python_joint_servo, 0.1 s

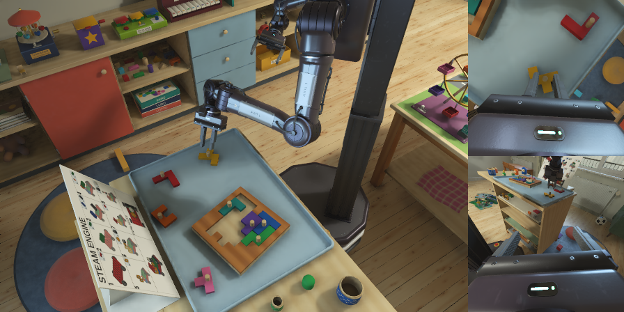R joints -1 51 -17 82 -75 36 158, 361 -206 127, 4 95 -30, 97 3 23, 110. L joints -6 28 -14 105 -17 -98 -62, 407 335 75, 4 47 -88, 100 -8 0, 28. Torso joints 827. Base. Camera -67 1155 1036, 28 -62 -74, -93 -36 -5
right.servo_j([-0.014, 0.890, -0.293, 1.434, -1.311, 0.630, 2.765])
right.gripper.move(0.110)
left.servo_j([-0.103, 0.487, -0.236, 1.827, -0.290, -1.709, -1.077])
left.gripper.move(0.028)
torso.move(0.827)
base.move(0.000, 0.000, 0.000)

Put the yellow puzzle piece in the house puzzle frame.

left.servo_j([-0.099, 0.497, -0.258, 1.801, -0.286, -1.683, -1.057])
